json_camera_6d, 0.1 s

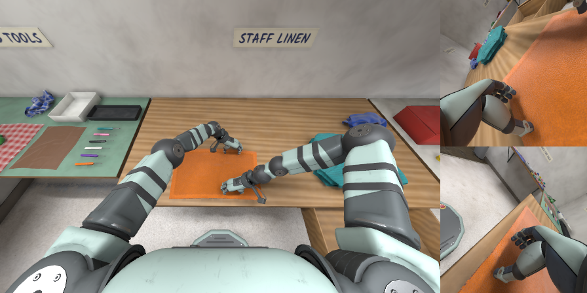R 59 211 690, 0 57 82, -100 -1 1, 61, tips 13 3 105, 18 77 105, 3 77 105, -10 77 102. L 64 31 816, 0 57 82, -100 -2 1, 61, tips 12 -3 104, 18 -76 105, 3 -77 105, -11 -76 103. Base. Head 0 55. Camera 1516, 0 -57 -82
{"right": {"position": [0.059, 0.211, 0.690], "rotation": [-0.016, 0.819, -0.574, -1.000, -0.013, 0.009], "gripper": 0.061, "thumb": [0.013, 0.003, 0.105], "index": [0.018, 0.077, 0.105], "middle": [0.003, 0.077, 0.105], "ring": [-0.010, 0.077, 0.102]}, "left": {"position": [0.064, 0.031, 0.816], "rotation": [-0.022, 0.824, -0.566, -1.000, -0.018, 0.013], "gripper": 0.061, "thumb": [0.012, -0.003, 0.104], "index": [0.018, -0.076, 0.105], "middle": [0.003, -0.077, 0.105], "ring": [-0.011, -0.076, 0.103]}, "base": [0.000, 0.000, 0.000], "head": [0.000, 0.960]}

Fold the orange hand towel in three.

{"right": {"position": [0.060, 0.215, 0.696], "rotation": [-0.016, 0.819, -0.573, -1.000, -0.014, 0.009], "gripper": 0.061, "thumb": [0.013, 0.003, 0.105], "index": [0.018, 0.076, 0.105], "middle": [0.003, 0.077, 0.105], "ring": [-0.010, 0.076, 0.102]}, "left": {"position": [0.063, 0.035, 0.824], "rotation": [-0.020, 0.825, -0.564, -1.000, -0.016, 0.011], "gripper": 0.061, "thumb": [0.012, -0.003, 0.104], "index": [0.018, -0.076, 0.105], "middle": [0.003, -0.077, 0.105], "ring": [-0.011, -0.076, 0.103]}, "base": [0.000, 0.000, 0.000], "head": [0.000, 0.957]}
